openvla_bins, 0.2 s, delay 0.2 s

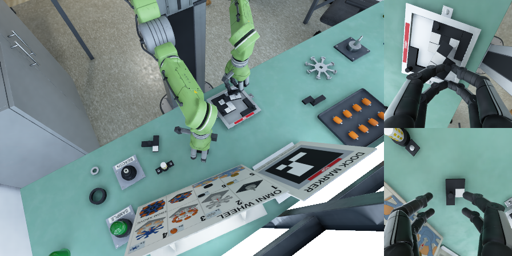R 37 75 780, 5 43 90, 21 -89 42, 58, tips 18 -37 147, 18 37 147, -18 37 147, -18 -37 147. L 181 -171 871, 6 45 89, -72 -60 35, 7, tips 18 11 146, 18 -12 146, -18 -5 143, -18 6 143. Base. Camera 1589, -5 -43 -90

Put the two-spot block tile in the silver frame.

128 128 128 128 128 128 118 128 128 128 128 128 128 128 128 128 128 128 128 126 127 132 127 125 121 0 128 128 128 128 128 128 128 128 128 128 128 128 128 128 128
